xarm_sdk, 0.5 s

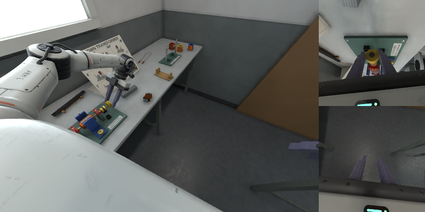R 432 -340 192, 41 -8 -91, -18 -98 0, 38. L 396 476 72, -61 23 -76, -11 -97 -20, 43. Base. Head 25 50. Camera 140 33 544, 58 27 -77, 42 -91 0
right.set_servo_cartesian([431.5, -340.5, 192.2, 179.9, -25.0, -10.2])
right.set_gripper_position(251)
left.set_servo_cartesian([396.3, 476.1, 71.6, -165.1, 38.3, 2.9])
left.set_gripper_position(285)
base.move(0.0, 0.0, 0.0)
head.move(25.0, 50.0)

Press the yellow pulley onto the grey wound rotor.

left.set_servo_cartesian([383.7, 477.7, 72.4, -164.8, 38.4, 3.1])
left.set_gripper_position(162)
base.move(-0.1, 0.0, 0.0)
